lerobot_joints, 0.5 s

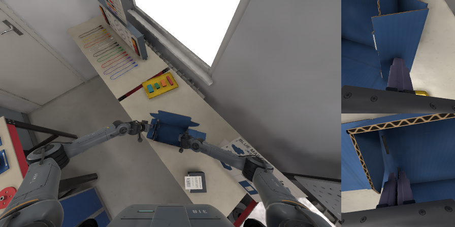R joints 22 28 -77 85 -10 -62 98, 385 -116 40, 37 -9 -92, 20 98 -1, 7. L joints 39 44 -85 89 -25 -21 92, 446 151 105, 30 -38 -88, 34 90 -27, 0. Torso joints 709. Base. Head 0 69. Camera 216 0 966, 36 0 -93, 0 -100 0
{"right_j1.pos": 22.1, "right_j2.pos": 27.7, "right_j3.pos": -77.4, "right_j4.pos": 84.5, "right_j5.pos": -10.3, "right_j6.pos": -62.0, "right_j7.pos": 97.7, "right_grip.pos": 8, "left_j1.pos": 39.5, "left_j2.pos": 44.2, "left_j3.pos": -84.7, "left_j4.pos": 89.4, "left_j5.pos": -25.4, "left_j6.pos": -20.7, "left_j7.pos": 91.8, "left_grip.pos": 0, "t1.pos": 708.6, "forward.pos": 0.0, "left.pos": 0.0, "turn_left.pos": 0.0, "pan.pos": 0.0, "tilt.pos": 68.8}

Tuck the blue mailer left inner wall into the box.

{"right_j1.pos": 22.2, "right_j2.pos": 27.3, "right_j3.pos": -77.6, "right_j4.pos": 83.4, "right_j5.pos": -10.8, "right_j6.pos": -60.2, "right_j7.pos": 97.2, "right_grip.pos": 0, "left_j1.pos": 37.7, "left_j2.pos": 40.1, "left_j3.pos": -86.5, "left_j4.pos": 95.5, "left_j5.pos": -19.8, "left_j6.pos": -41.7, "left_j7.pos": 91.5, "left_grip.pos": 41, "t1.pos": 708.4, "forward.pos": 0.0, "left.pos": 0.0, "turn_left.pos": 0.0, "pan.pos": 0.0, "tilt.pos": 68.8}
